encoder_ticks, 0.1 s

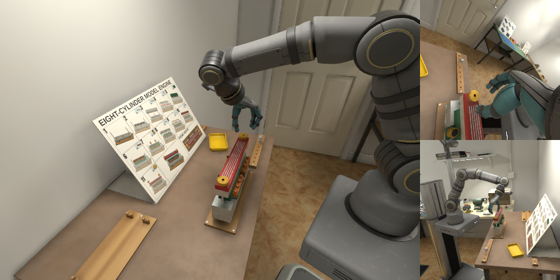R joints -26 23 -10 86 -23 97 135, 439 43 205, -1 0 -100, -43 -90 0, 41, tips 13 15 104, 20 69 106, 5 67 105. Torso joints 535. Base. Camera 151 532 521, 55 -63 -54, -76 -65 -1
1748,2313,1939,3028,1791,3152,3580,41,13,15,104,20,69,106,5,67,105,535,0,0,2048

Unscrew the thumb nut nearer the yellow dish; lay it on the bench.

1771,2354,1924,2991,1811,3155,3601,46,13,11,104,20,69,105,5,68,105,535,0,0,2048
